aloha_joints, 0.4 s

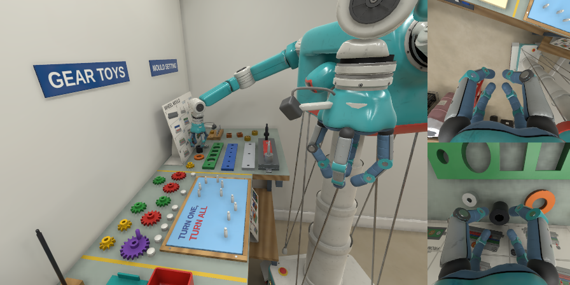R joints 56 45 -71 56 74 -67 -6, 555 -391 51, 6 -9 -99, 87 50 1, 48, tips 0 -31 123, 31 0 123, 0 31 123, -31 0 123. L joints 45 103 -44 130 -79 80 -3, 314 413 306, 0 0 -100, 72 -70 0, 21, tips 0 18 123, 18 0 123, 0 -17 123, -17 0 123. Torso joints 560. Base. Camera 510 667 477, -3 -93 -37, -100 6 -7
[0.787, 1.804, -0.774, 2.263, -1.381, 1.403, -0.047, 0.17, 0.000, 0.018, 0.123, 0.018, 0.000, 0.123, 0.000, -0.017, 0.123, -0.017, 0.000, 0.123, 0.979, 0.784, -1.231, 0.976, 1.284, -1.168, -0.107, 0.38, 0.000, -0.031, 0.123, 0.031, 0.000, 0.123, 0.000, 0.031, 0.123, -0.031, 0.000, 0.123, 0.560, 0.000, 0.000, 0.000]

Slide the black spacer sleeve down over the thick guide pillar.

[0.787, 1.805, -0.774, 2.263, -1.381, 1.404, -0.047, 0.17, 0.000, 0.018, 0.122, 0.018, 0.000, 0.123, 0.000, -0.017, 0.122, -0.018, 0.000, 0.123, 0.961, 0.742, -1.237, 0.911, 1.270, -1.135, -0.126, 0.39, 0.000, -0.031, 0.123, 0.032, 0.000, 0.123, 0.000, 0.031, 0.123, -0.032, 0.000, 0.123, 0.560, 0.000, 0.000, 0.000]
